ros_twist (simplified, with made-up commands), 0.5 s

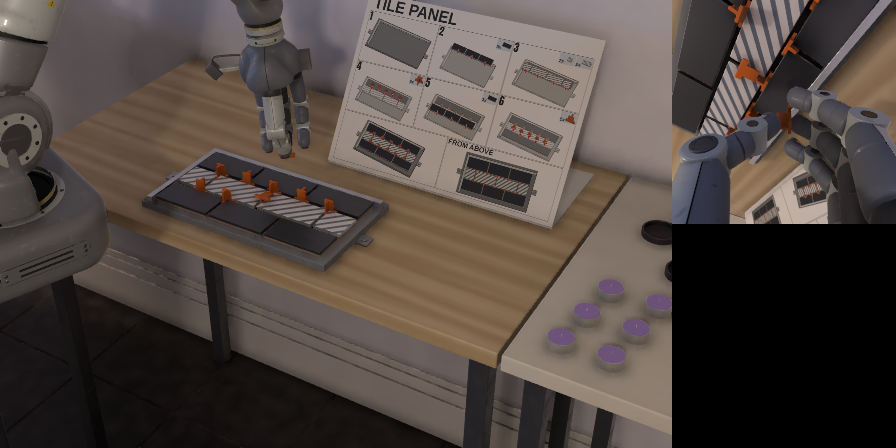R 543 92 97, 5 -13 -99, 63 77 -7, 9, tips 0 -16 174, 30 12 177, 0 16 178, -30 12 176. Base. Camera -239 -1129 906, 49 67 -56, 80 -60 -2

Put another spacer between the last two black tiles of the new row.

twist: {linear: {x: -0.131, y: -0.156, z: -0.060}, angular: {x: 0.11, y: -0.10, z: -0.89}}
gripper: {position: 0.000}
thumb: {thumb_x: 0.000, thumb_y: 0.000, thumb_z: 0.000}
index: {index_x: 0.000, index_y: 0.000, index_z: 0.000}
middle: {middle_x: 0.000, middle_y: 0.000, middle_z: 0.000}
ring: {ring_x: 0.000, ring_y: 0.000, ring_z: 0.000}
cmd_vel: {linear: {x: 0.000, y: 0.000}, angular: {z: 0.000}}
